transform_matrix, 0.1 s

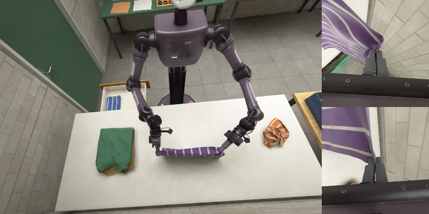R 674 -189 1061, 72 1 -70, 70 0 72, 2. L 674 196 1056, 58 -74 -34, 61 12 78, 2. Base. Camera 845 -99 2014, -45 -6 -89, 5 100 -9
right matrix: -0.005 0.697 0.717 0.674 1.000 0.001 0.006 -0.189 0.003 0.717 -0.697 1.061; gripper: 0.002
left matrix: 0.539 0.610 0.580 0.674 0.659 0.123 -0.742 0.196 -0.524 0.783 -0.336 1.056; gripper: 0.002
base: 0.000 0.000 0.000

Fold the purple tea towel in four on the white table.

right matrix: -0.005 0.652 0.758 0.659 1.000 0.003 0.004 -0.189 0.000 0.758 -0.652 1.101; gripper: 0.000
left matrix: 0.522 0.659 0.542 0.661 0.593 0.176 -0.786 0.197 -0.613 0.732 -0.299 1.096; gripper: 0.001
